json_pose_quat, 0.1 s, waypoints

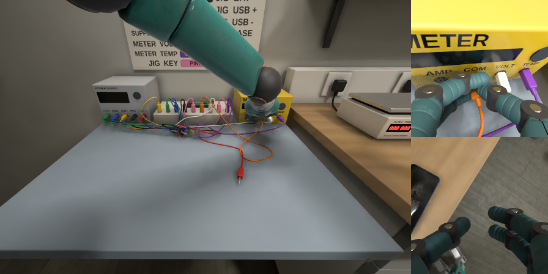R 450 -420 233, 14 -31 -94, -51 -84 20, 19, tips 0 -19 146, 12 18 147, -12 17 147. L 733 73 44, 79 3 -61, 16 -97 16, 0, tips 0 4 143, 12 2 142, -12 -14 148. Base. Head 24 31. Camera 190 36 268, 78 35 -52, 41 -91 0
{"right": {"position": [0.450, -0.420, 0.233], "rotation": [0.135, 0.952, -0.251, 0.109], "gripper": 0.019, "thumb": [0.000, -0.019, 0.146], "index": [0.012, 0.018, 0.147], "middle": [-0.012, 0.017, 0.147]}, "left": {"position": [0.733, 0.073, 0.044], "rotation": [0.038, 0.890, 0.106, 0.441], "gripper": 0.000, "thumb": [0.000, 0.004, 0.143], "index": [0.012, 0.002, 0.142], "middle": [-0.012, -0.014, 0.148]}, "base": [0.000, 0.000, 0.000], "head": [0.418, 0.542]}

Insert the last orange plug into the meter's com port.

{"right": {"position": [0.451, -0.420, 0.232], "rotation": [0.137, 0.953, -0.248, 0.111], "thumb": [0.000, -0.017, 0.145], "index": [0.012, 0.017, 0.146]}, "left": {"position": [0.738, 0.075, 0.046], "rotation": [0.031, 0.889, 0.102, 0.446], "thumb": [0.000, -0.023, 0.124], "index": [0.012, 0.016, 0.133], "middle": [-0.012, 0.017, 0.132]}, "head": [0.415, 0.544]}
